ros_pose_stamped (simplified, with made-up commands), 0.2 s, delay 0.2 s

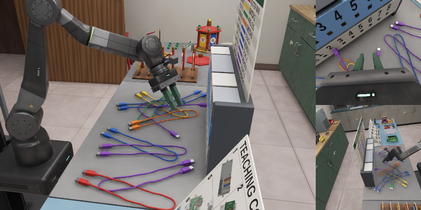R 636 42 102, 49 -30 -82, -53 -85 -1, 27. Base. Camera 699 -855 591, -13 87 -48, 99 14 0
pose: {position: {x: 0.6364, y: 0.0416, z: 0.1019}, orientation: {x: 0.916, y: -0.265, z: 0.290, w: 0.079}}
gripper: {position: 0.0267}
base: {forward: 0.0000, left: 0.0000, turn_left: 0.000}

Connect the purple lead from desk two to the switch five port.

pose: {position: {x: 0.6144, y: 0.0106, z: 0.0721}, orientation: {x: 0.884, y: -0.364, z: 0.272, w: 0.110}}
base: {forward: -0.0001, left: -0.0001, turn_left: 0.000}
